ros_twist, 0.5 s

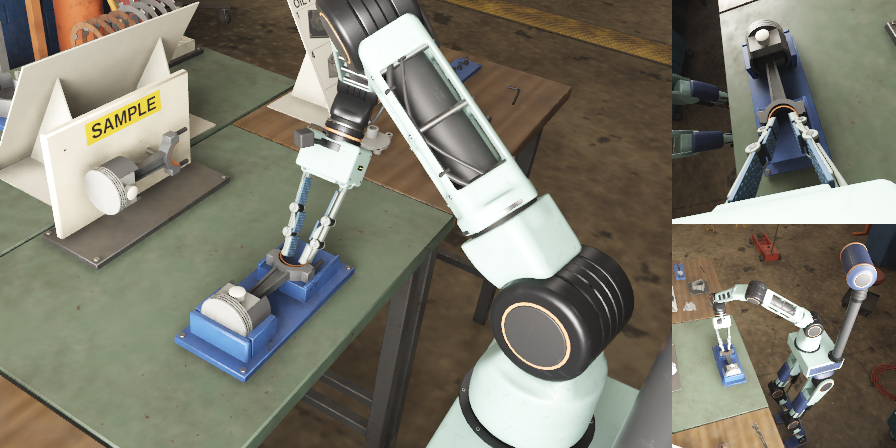R 450 -189 72, 1 53 -85, 100 -2 0, 28. Base. Camera -18 589 788, 38 -71 -59, -85 -52 9

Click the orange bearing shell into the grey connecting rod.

twist: {linear: {x: 0.000, y: 0.015, z: -0.001}, angular: {x: 0.00, y: 0.00, z: 0.00}}
gripper: {position: 0.028}
cmd_vel: {linear: {x: 0.000, y: 0.000}, angular: {z: 0.000}}
